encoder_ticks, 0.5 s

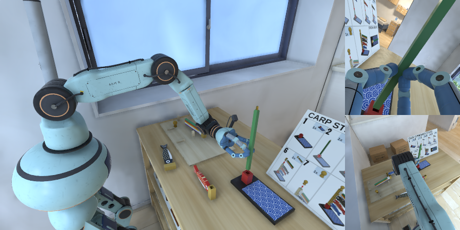R joints 4 70 78 -100 88 -116, 564 -288 156, 11 -99 5, -99 -11 0, 5, tips 0 -16 146, 5 6 144, -5 6 144. Torso joints 292. Base. Camera 140 -685 606, 30 83 -47, 93 -37 -7
2091,2842,2930,910,3045,732,5,0,-16,146,5,6,144,-5,6,144,292,0,0,2048

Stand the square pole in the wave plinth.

2099,2850,2928,906,3036,732,20,0,8,131,-18,-11,122,19,-11,122,292,0,0,2048
